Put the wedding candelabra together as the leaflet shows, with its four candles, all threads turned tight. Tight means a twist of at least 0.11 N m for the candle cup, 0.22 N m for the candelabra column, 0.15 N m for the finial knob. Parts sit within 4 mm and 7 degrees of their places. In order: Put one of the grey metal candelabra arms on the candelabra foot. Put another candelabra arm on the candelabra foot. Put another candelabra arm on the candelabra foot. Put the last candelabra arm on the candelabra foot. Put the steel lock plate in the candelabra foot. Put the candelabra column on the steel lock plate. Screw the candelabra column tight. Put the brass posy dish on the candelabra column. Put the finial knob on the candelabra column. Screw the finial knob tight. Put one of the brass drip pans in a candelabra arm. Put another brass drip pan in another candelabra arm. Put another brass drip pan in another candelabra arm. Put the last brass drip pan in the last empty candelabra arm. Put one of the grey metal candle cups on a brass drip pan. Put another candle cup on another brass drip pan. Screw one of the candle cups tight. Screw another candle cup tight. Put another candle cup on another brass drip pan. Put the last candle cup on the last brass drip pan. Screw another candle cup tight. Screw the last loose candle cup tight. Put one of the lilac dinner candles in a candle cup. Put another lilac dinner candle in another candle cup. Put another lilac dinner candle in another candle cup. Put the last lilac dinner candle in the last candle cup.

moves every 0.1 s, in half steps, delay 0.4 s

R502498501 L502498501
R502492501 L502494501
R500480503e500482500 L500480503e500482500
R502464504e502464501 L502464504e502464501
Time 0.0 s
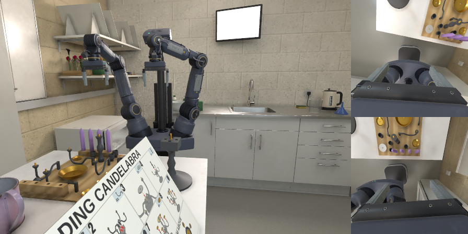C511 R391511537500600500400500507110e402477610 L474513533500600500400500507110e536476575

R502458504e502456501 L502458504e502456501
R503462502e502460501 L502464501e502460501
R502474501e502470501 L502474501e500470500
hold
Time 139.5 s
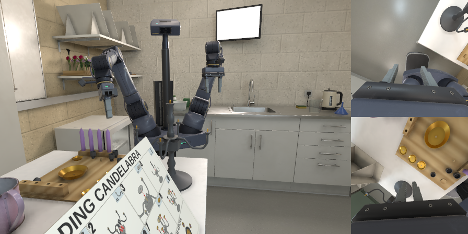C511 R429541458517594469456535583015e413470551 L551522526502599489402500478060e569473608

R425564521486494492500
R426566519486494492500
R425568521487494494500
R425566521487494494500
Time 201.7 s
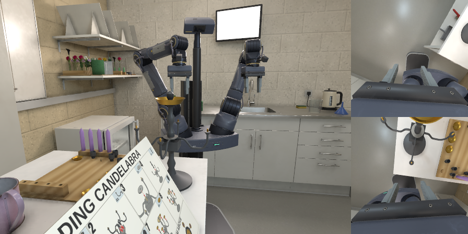C511 R505521494501599488401500490060e454473558 L601522517502599489402500479060e619473599

hold
hold
hold
B498499496
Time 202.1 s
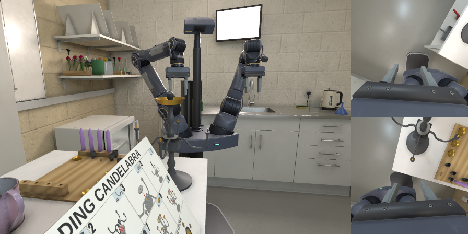C511 R504522496502599488402500480060e450475561 L601522517502599489402500479060e619473599

B492495485
B483490469
B474486454
B468483442
B464480434
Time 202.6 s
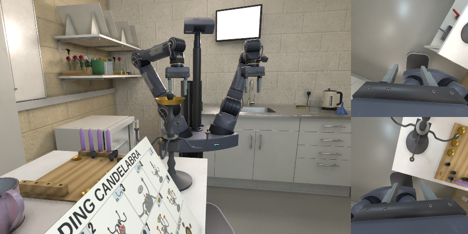C511 R503522497502599488402500482060e450475561 L600522516502599489402500480060e619473599

B462479431
B462480431
B465482438
B471484448
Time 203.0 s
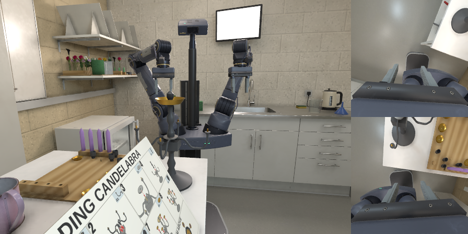C511 R482522514500599488400500496060e441475582 L581522519500599488400500495060e613473597

B478487459
B487492474
B496497489
B503496490
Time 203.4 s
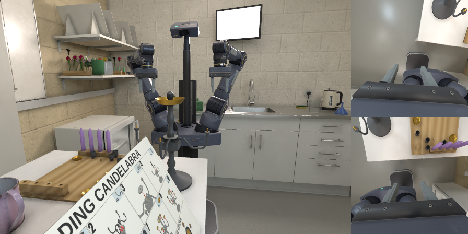C511 R459522540498599488401500516060e432475615 L557522525498599488401500514060e604473595

B510491479
B516484465
B521478454
B525473443
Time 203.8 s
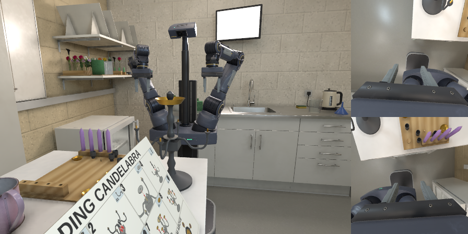C511 R452522549497599488403500523060e430475630 L549522528498599488402500521060e599473595

B529469433
B531467429
B532466426
B532465424
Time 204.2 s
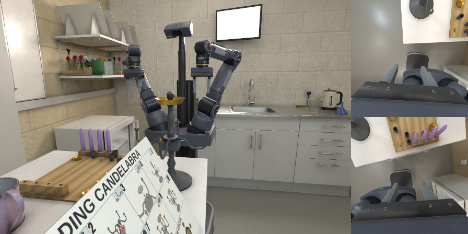C511 R437522551495599488406499534060e425475633 L531522519496599489405500532060e590473583

B531466427
B529468433
B526472440
B522477450
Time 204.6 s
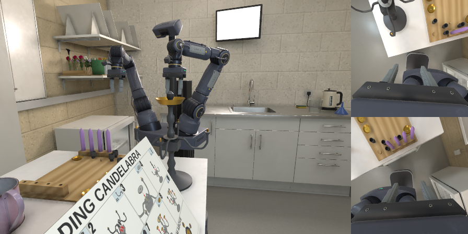C511 R408522561493599490415500553060e414475643 L493522509494599490414500552060e565473559

B516483462
B510489475
B505495489
hold
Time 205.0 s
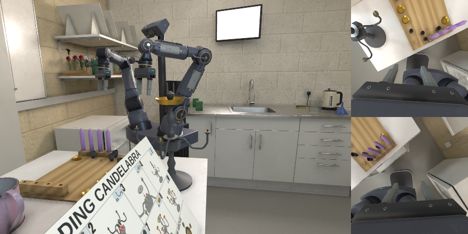C511 R384522575492599491427500569060e406475654 L457522507492599492426500567060e537473542

hold
hold
hold
L499506492500498500500
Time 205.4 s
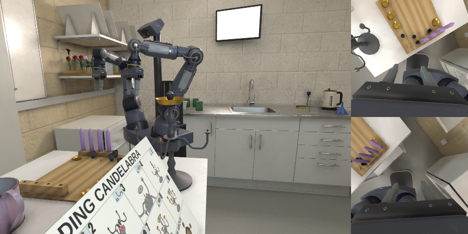C511 R377522580491599492432500573060e404475660 L446522509492599492430500572060e525473537

L495514479500496500513
L490528459501492498500
L486540444501488498500
L480548430501486498500
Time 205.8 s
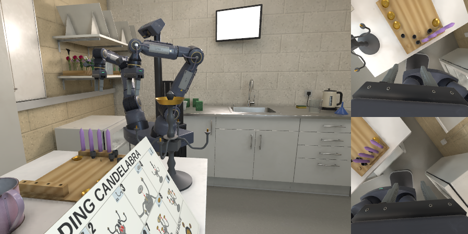C511 R377522580491599492432500573060e404475659 L446522508492599492430500572060e525473537

L479554422501484498500
L478556416501484498500
L478556416501484498500
L478558416503484500500
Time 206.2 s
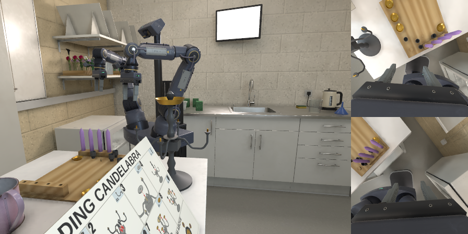C511 R377522580491599492432500573060e404475659 L444529498493599492425500566073e521471535

L478556416503482500500
L478556416501482498500
L477556418500484500500
L478556419500484500500
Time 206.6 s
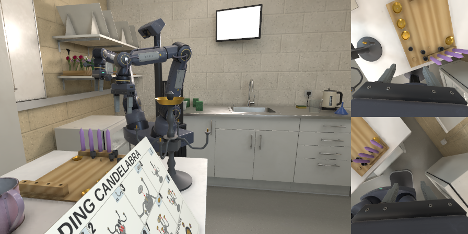C511 R377522580491599492432500573060e404475659 L439541480496600494418500557073e508469527

L478554419501484498500
L478556419501484498500
L477556418502484501500
L477554418502482501500
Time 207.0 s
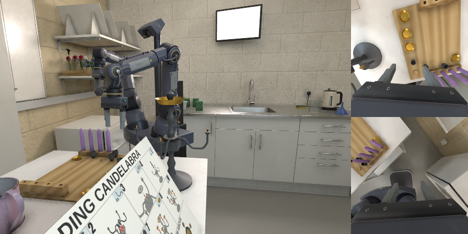C511 R377522580491599492432500573060e404475659 L434554462498600495411500546073e493472516

L478554419500482500500
L477556421500484500500
L477556421503484500500
L478550426503486500500
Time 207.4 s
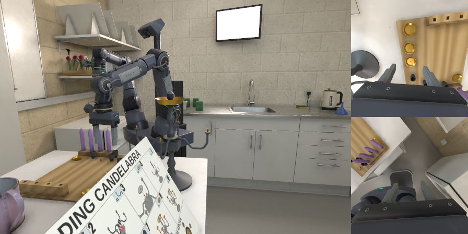C511 R377522580491599492432500573060e404475659 L429566444499600498406500535073e480480503

L481542436500488500500
L486530454499490502500
L491516474499494502500
L497506491
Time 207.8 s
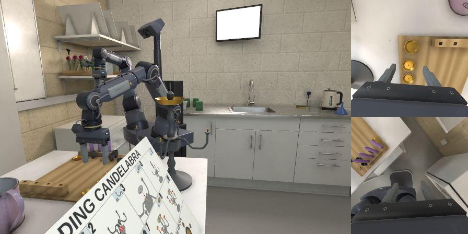C511 R377522580491599492432500573060e404475659 L424579426500600500403500523073e468495490

hold
L502498501500500500500
hold
hold
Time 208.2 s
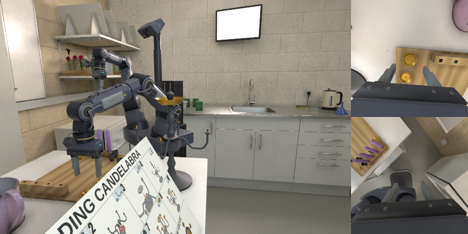C511 R377522580491599492432500573060e404475660 L421585417500600500401500517073e462508482

hold
hold
hold
L500506503
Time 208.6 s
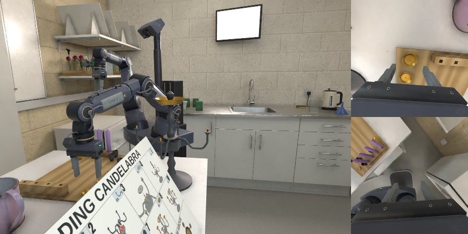C511 R377522580491599492432500573060e404475660 L421585417500600500401500517073e462508482

L500518503
L500536503
L500550503
L500558503
L500556503
L502540501
L503524502
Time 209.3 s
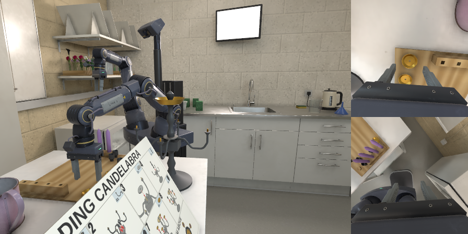C511 R377522580491599492432500573060e404475659 L421589417500600500401500517073e461510481

L503510502
L500502503
hold
L500498503500498500460
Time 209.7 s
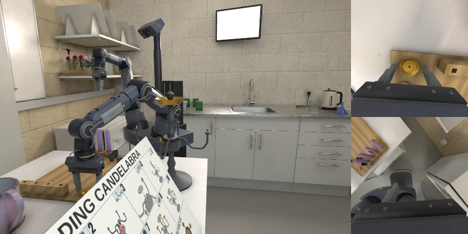C511 R377522580491599492432500573060e404475659 L421601417500600500401500517073e460514480

L502498501500498500460
L502498501500500500460
hold
L500498503500500500460
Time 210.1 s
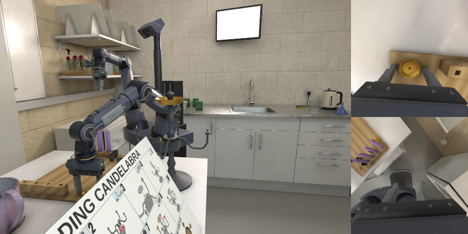C511 R377522580491599492432500573060e404475660 L421602418500600500401500517073e460515479

L500498503500500500490
L500498503499500502490
L502498501499500502490
L502498501500500500500
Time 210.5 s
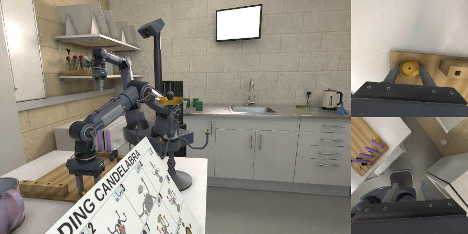C511 R377522580491599492432500573060e404475659 L421602417500600500401500516055e460515479

hold
hold
hold
hold
